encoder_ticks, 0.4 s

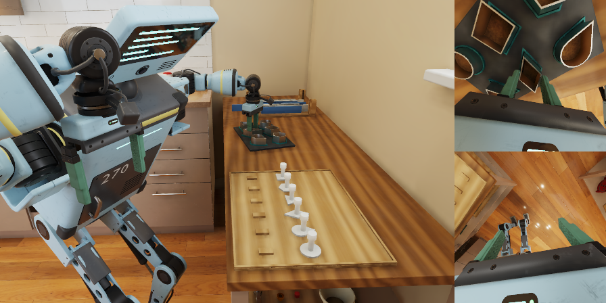R joints 159 57 -87 118 125 -109 68, 378 -261 296, 0 0 -100, 0 -100 0, 110. L joints 120 124 -89 100 -89 88 -31, 183 700 58, -1 1 -100, -11 -99 -1, 43. Torso joints 311. Base. Camera 784 -570 549, -46 79 -40, 87 50 -2
3861,2695,1062,3387,3465,806,2816,110,3411,3462,1041,3184,1035,3054,1696,43,311,0,0,2048

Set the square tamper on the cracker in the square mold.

3861,2696,1062,3387,3465,806,2816,110,3406,3462,1061,3186,1040,3069,1699,43,311,0,0,2048
